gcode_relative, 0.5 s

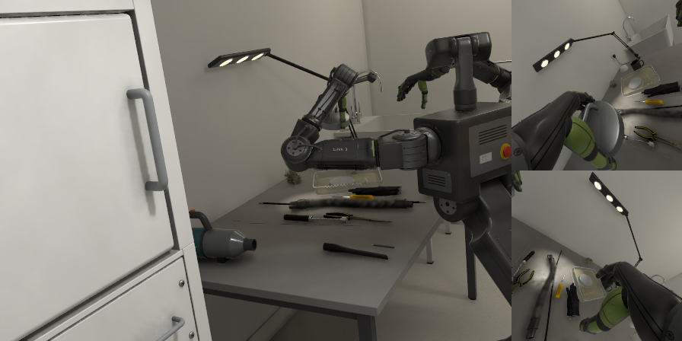R 418 -175 423, 30 7 -95, 92 24 31, 85, tips 15 -3 124, 21 97 125, 4 97 125, -12 97 121, -28 98 106. L 420 182 427, 30 -8 -95, -92 25 -31, 96, tips 15 14 121, 20 -109 122, 4 -109 125, -13 -106 122, -28 -106 100. Base. Camera -1048 1266 713, 87 -44 -23, -48 -87 -14

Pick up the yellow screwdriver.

T1 G91 G1 X0.6 Y-2.0 Z-0.5 A0.0 B0.0 C0.0 S84.9
T2 G91 G1 X0.6 Y-2.0 Z0.1 A0.0 B0.0 C0.0 S92.8
M100 (base) -1.4 6.1 -0.2
